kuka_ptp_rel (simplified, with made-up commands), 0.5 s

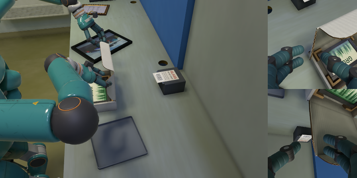R joints 108 59 -84 136 43 -71 4, 477 -31 216, 66 30 -69, -36 93 6, 38, tips 0 -29 145, 12 27 147, -12 27 147. L joints 73 91 -51 114 -81 49 -90, 529 248 215, 41 -45 -80, -68 -73 6, 28, tips 0 23 146, 12 -22 147, -12 -23 147. Torso joints 434. Base. Camera 360 -697 787, 25 68 -69, 94 -35 -1

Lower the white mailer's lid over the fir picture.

R: PTP_REL {A1 2.91, A2 5.43, A3 7.06, A4 -10.66, A5 26.77, A6 4.99, A7 6.63}
R: GRIP(38.4)
L: PTP_REL {A1 11.96, A2 -6.44, A3 -1.34, A4 -11.58, A5 5.75, A6 21.22, A7 26.24}
L: GRIP(27.7)
